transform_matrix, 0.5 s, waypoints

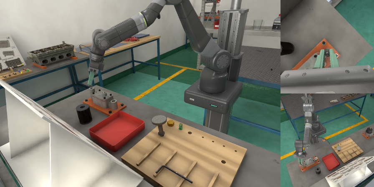R 594 -431 110, 30 -25 -92, -64 -77 0, 13. Base. Camera 1056 329 465, -65 -60 -46, -65 76 -7
matrix: 0.708 -0.637 0.303 0.594 -0.586 -0.771 -0.251 -0.431 0.394 0.000 -0.919 0.110; gripper: 0.013
base: 0.000 0.000 0.000

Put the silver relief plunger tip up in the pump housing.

matrix: 0.717 -0.631 0.298 0.595 -0.578 -0.776 -0.252 -0.432 0.390 0.009 -0.921 0.101; gripper: 0.008
